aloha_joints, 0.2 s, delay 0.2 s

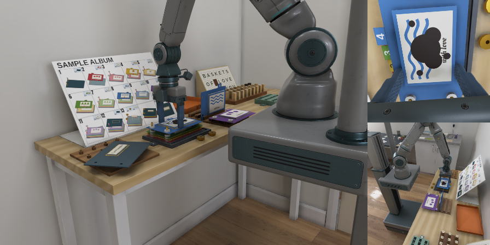R joints -23 33 -14 123 18 26 88, 465 83 54, 0 0 -100, -100 6 1, 79. Torso joints 510. Base. Camera -169 797 338, 60 -74 -29, -78 -62 -4
[-0.403, 0.581, -0.241, 2.151, 0.321, 0.447, 1.544, 0.72, 0.510, 0.000, 0.000, 0.000]

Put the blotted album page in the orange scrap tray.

[-0.426, 0.471, -0.297, 2.146, 0.264, 0.561, 1.551, 0.63, 0.511, 0.000, 0.000, 0.000]
